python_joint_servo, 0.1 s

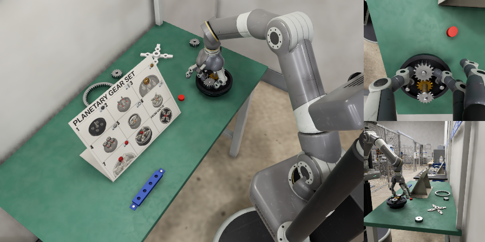R joints 2 43 9 87 -24 60 -35, 676 38 85, -1 0 -100, 89 46 -1, 46, tips 0 -37 176, 30 94 176, 0 32 178, -30 95 177. Torso joints 797. Base. Camera -195 558 1199, 53 -23 -82, -41 -91 -1
arm.servo_j([0.042, 0.746, 0.151, 1.518, -0.413, 1.045, -0.606])
arm.gripper.move(0.046)
arm.move_thumb(0.000, -0.037, 0.176)
arm.move_index(0.030, 0.094, 0.176)
arm.move_middle(0.000, 0.032, 0.178)
arm.move_ring(-0.030, 0.095, 0.177)
torso.move(0.797)
base.move(0.000, 0.000, 0.000)

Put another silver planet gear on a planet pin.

arm.servo_j([0.042, 0.753, 0.151, 1.521, -0.411, 1.032, -0.601])
arm.gripper.move(0.031)
arm.move_thumb(0.000, -0.025, 0.173)
arm.move_middle(0.000, 0.014, 0.173)
arm.move_ring(-0.030, 0.094, 0.177)
